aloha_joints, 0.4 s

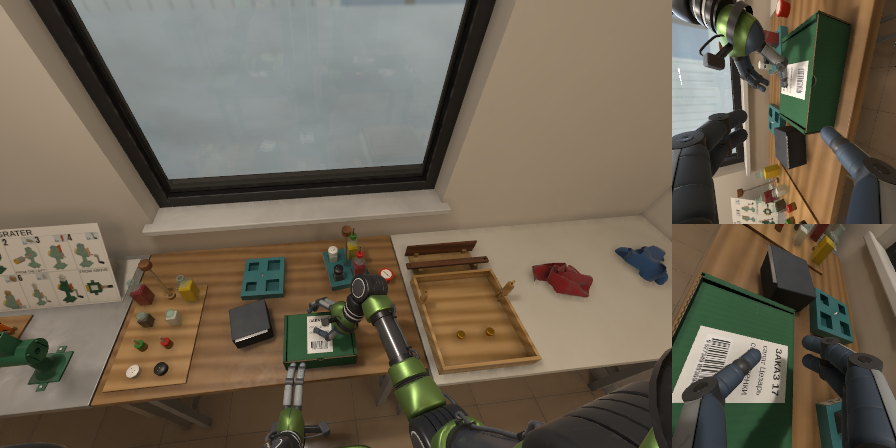R joints -12 5 86 31 -101 -17, 497 16 125, 32 70 -64, 83 12 55, 45, tips 0 -34 147, 12 28 146, -12 27 146. L joints -66 -37 124 -23 -73 62, 315 66 172, 90 -12 -41, -41 5 -91, 81, tips 0 50 145, 12 -48 147, -12 -48 146. Torso joints 816. Base. Camera 111 -7 971, 67 -7 -74, -10 -99 0
[-1.144, -0.642, 2.156, -0.394, -1.282, 1.085, 0.64, 0.000, 0.050, 0.145, 0.012, -0.048, 0.147, -0.012, -0.048, 0.146, -0.216, 0.084, 1.506, 0.547, -1.768, -0.293, 0.35, 0.000, -0.034, 0.147, 0.012, 0.028, 0.146, -0.012, 0.027, 0.146, 0.816, 0.000, 0.000, 0.000]

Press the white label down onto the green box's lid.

[-1.218, -0.760, 2.237, -0.438, -1.244, 1.136, 0.64, 0.000, 0.050, 0.146, 0.012, -0.048, 0.147, -0.012, -0.048, 0.146, -0.222, 0.057, 1.495, 0.546, -1.732, -0.302, 0.31, 0.000, -0.029, 0.145, 0.012, 0.028, 0.146, -0.012, 0.027, 0.146, 0.816, 0.000, 0.000, 0.000]
